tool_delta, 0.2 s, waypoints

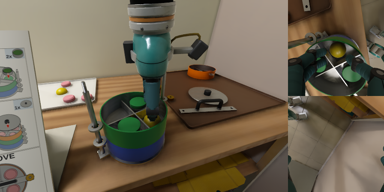R 488 116 100, 0 100 -1, 63 1 77, 126, tips 0 -93 134, 12 92 135, -12 92 135. L 18 146 211, 5 98 17, -3 17 -98, 37, tips 0 28 145, 12 -27 147, -12 -27 147. Base. Head 30 30. Camera 259, 0 50 87, 100 0 0

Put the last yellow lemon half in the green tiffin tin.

R500500499t500500500i500500500m500500500 L487488469498499482502t500502500i500498500m500498500
